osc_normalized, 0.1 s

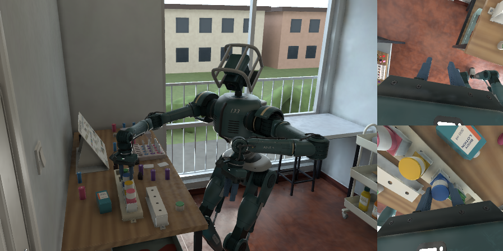R 603 -200 125, 0 0 -100, 52 -85 0, 39. L 445 324 197, 26 5 -97, -32 -94 -13, 40. Base. Camera 1285 1023 853, -63 -71 -32, -75 66 1

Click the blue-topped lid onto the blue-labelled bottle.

[0.000, 0.000, -0.005, 0.000, 0.000, -0.111, 0.55, 0.000, 0.000, 0.000, 0.000, 0.000, 0.000, 0.27, 0.000, 0.000, 0.000]
